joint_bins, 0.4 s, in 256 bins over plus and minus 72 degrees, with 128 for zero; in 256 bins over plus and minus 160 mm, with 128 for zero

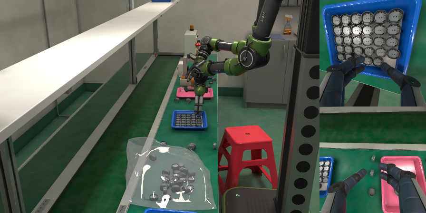R joints 38 -4 92 48 -99 36, 469 -353 151, 52 8 -85, 14 -99 0, 26, tips 0 -22 145, 12 21 147, -12 21 147. L joints -44 9 67 19 -58 126, 394 -83 50, 4 26 -96, 2 -97 -26, 35, tips 0 27 145, 12 -26 146, -12 -26 146. Torso joints 776. Base. Camera 305 1668 749, 16 -92 -36, -99 -16 -2

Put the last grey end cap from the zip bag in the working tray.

128 128 128 128 128 128 54 128 128 128 128 128 128 128 128 128 145 111 150 121 111 66 73 128 128 128 128 128 128 128 128 128 128 128 128 128
